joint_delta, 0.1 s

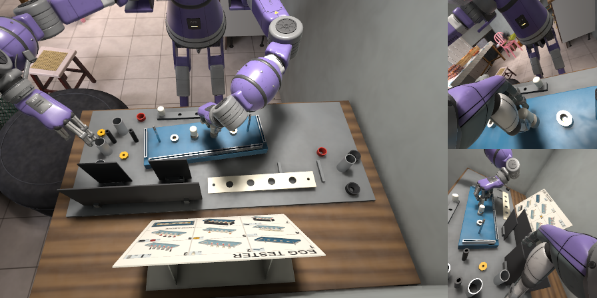R joints 114 55 -67 67 107 -81 -46, 593 -317 233, 0 0 -100, 53 85 0, 96, tips 15 -12 123, 23 106 124, 6 106 125, -10 40 66. L joints 115 21 -97 63 127 -93 -108, 505 60 100, 0 -1 -100, 85 52 -1, 18, tips 14 -29 124, 24 -61 125, 6 -61 125, -10 -43 55. Torso joints 410. Base. Camera 989 58 797, -49 4 -87, 6 100 1

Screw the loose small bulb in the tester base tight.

R500501500502500500501500t500500500i500500500m500500500r500500500 L501473501474482452438501t500501500i500499500m500499500r500500500 B500500500
